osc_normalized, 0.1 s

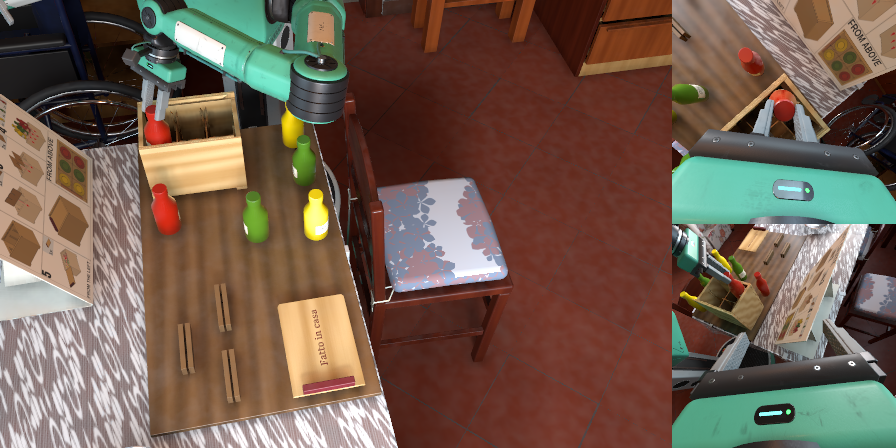R 427 -343 377, 35 68 -64, 88 -48 -2, 110. L 399 7 251, 34 -13 -93, -34 -94 0, 30. Base. Camera 1305 710 1281, -58 -19 -79, -33 94 2

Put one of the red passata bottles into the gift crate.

[0.000, 0.000, 0.000, 0.000, 0.000, 0.000, -1.00, 0.003, -0.004, -0.099, 0.000, 0.000, 0.000, 1.00, 0.000, 0.000, 0.000]
